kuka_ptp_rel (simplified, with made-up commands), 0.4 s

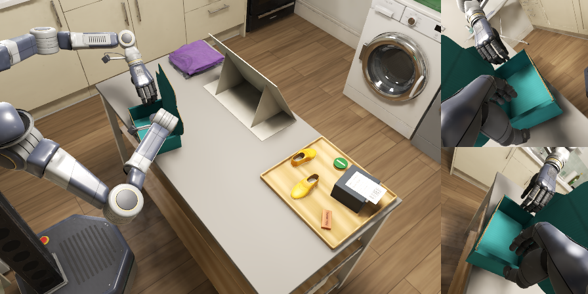R joints 50 61 -86 86 90 -59 -46, 500 -111 98, 3 9 -100, 31 95 10, 29, tips 15 25 124, 21 69 125, 4 68 125, -13 69 122, -27 71 109. L joints 30 71 -84 53 115 -75 -83, 549 103 99, -3 -11 -99, 13 98 -11, 62, tips 16 -8 125, 21 -85 126, 4 -85 126, -13 -86 121, -27 -88 109. Torso joints 602. Base. Camera 142 -994 1111, 38 53 -76, 81 -59 0

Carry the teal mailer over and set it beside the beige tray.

R: PTP_REL {A1 -0.07, A2 -2.12, A3 -0.55, A4 -1.99, A5 -0.48, A6 0.83, A7 -2.79}
L: PTP_REL {A1 -0.59, A2 -1.84, A3 -0.02, A4 -1.52, A5 -1.19, A6 1.14, A7 -1.98}
L: GRIP(62.0)
